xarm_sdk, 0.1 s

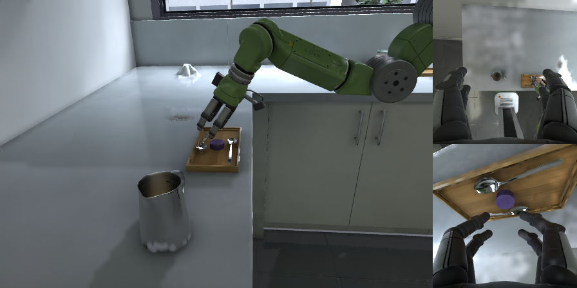R 561 -204 920, 48 -12 -87, 25 97 0, 50, tips 18 -33 147, 18 33 147, -18 32 147, -18 -32 147. L 646 109 1385, 33 -5 -94, -1 -100 5, 126, tips 18 74 147, 18 -74 147, -18 -74 147, -18 74 147. Camera 457 552 1221, 11 -90 -42, -99 -10 -3
right.set_servo_cartesian([560.6, -203.5, 919.6, 179.9, 29.9, 165.2])
right.set_gripper_position(337)
right.move_thumb(18.4, -32.8, 146.8)
right.move_index(18.4, 33.3, 147.1)
right.move_middle(-18.4, 32.3, 146.5)
right.move_ring(-18.4, -32.3, 146.5)
left.set_servo_cartesian([645.9, 108.9, 1385.3, 176.8, -19.5, 0.6])
left.set_gripper_position(850)
left.move_thumb(18.4, 74.0, 146.6)
left.move_index(18.4, -74.1, 146.5)
left.move_middle(-18.4, -74.1, 146.5)
left.move_ring(-18.4, 74.1, 146.5)

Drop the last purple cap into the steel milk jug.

right.set_servo_cartesian([560.1, -203.3, 915.7, 179.9, 29.9, 165.2])
right.set_gripper_position(339)
right.move_thumb(18.4, -33.6, 146.3)
right.move_index(18.4, 33.9, 147.1)
right.move_middle(-18.4, 32.6, 146.6)
right.move_ring(-18.4, -32.6, 146.6)
left.set_servo_cartesian([645.8, 108.7, 1385.3, 176.8, -19.5, 0.6])
